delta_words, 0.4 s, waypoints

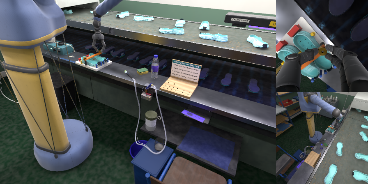R -392 699 1840, -1 100 0, 98 1 20, 21, tips 0 -23 177, 15 20 179, -15 20 178. Base. Camera 1562, 0 55 83, 100 -1 0

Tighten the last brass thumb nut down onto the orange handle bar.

R down 1 away 2 cw 46 close 18t500507498i500495498m500494498 B500500500
